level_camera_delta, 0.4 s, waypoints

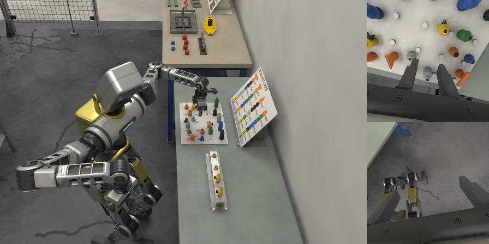R -177 1098 677, 0 100 0, -50 0 -86, 110. L 139 1317 1442, 1 100 0, 11 0 -99, 35. Base. Camera 2193, 2 70 72, 100 -3 0

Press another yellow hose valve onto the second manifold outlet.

R500500500 L473533646500507501500 B500500500
